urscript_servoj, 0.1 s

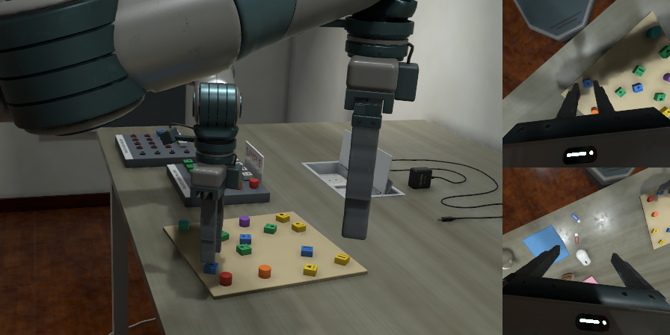R joints 105 44 -88 80 -82 103 -126, 673 -342 283, 0 0 -100, 29 96 0, 128. L joints 84 20 -93 109 83 -87 74, 521 20 50, 0 0 -100, 26 97 0, 34. Torso joints 612. Base. Camera 491 -1001 534, 9 95 -31, 100 -7 5
servoj([1.8250, 0.7711, -1.5388, 1.4048, -1.4233, 1.8018, -2.1977]) # right
rq_move(0) # right
servoj([1.4676, 0.3514, -1.6265, 1.9042, 1.4483, -1.5166, 1.2982]) # left
rq_move(187) # left
set_torso([0.612])
set_base([0.000, 0.000, 0.0000])

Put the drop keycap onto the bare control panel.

servoj([1.8245, 0.7716, -1.5387, 1.4044, -1.4232, 1.8013, -2.1987]) # right
servoj([1.4625, 0.3511, -1.6283, 1.9048, 1.4394, -1.5109, 1.2991]) # left
set_base([0.000, 0.000, 0.0001])
